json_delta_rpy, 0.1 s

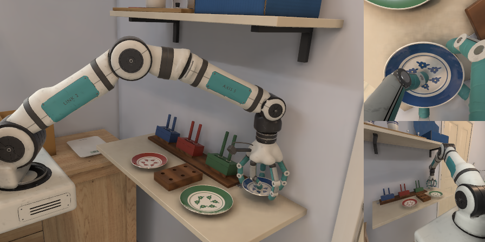R 660 -318 48, 2 -1 -100, 100 -2 2, 62, tips 0 -4 144, 56 -19 147, 34 46 147, -34 46 147, -56 -19 147. Base. Camera -75 -838 534, 59 74 -32, 79 -61 4

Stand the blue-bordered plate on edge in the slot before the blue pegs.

{"arm": {"position": {"x": -8.4, "y": 16.2, "z": 10.5}, "rotation": {"roll": -0.2, "pitch": -2.3, "yaw": 0.0}, "grip": 0.30}}
